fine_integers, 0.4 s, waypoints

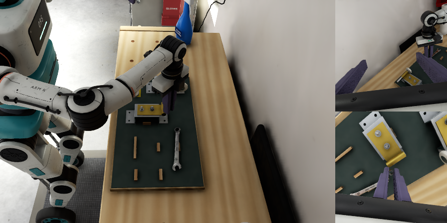R 555 -158 979, 1 0 -100, 70 71 0, 12. L 476 154 1256, 76 -55 -34, -62 -77 -15, 128. Base. Camera 466 -831 1747, 8 65 -76, 100 -6 5
55472,-15838,97912,11868,28993,-15,1227,47618,15381,125625,21923,-9063,16232,12800,0,0,0

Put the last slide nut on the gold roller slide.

51041,-14515,98142,397,31425,-17,869,47621,15384,125625,21933,-9060,16235,12800,11,0,4
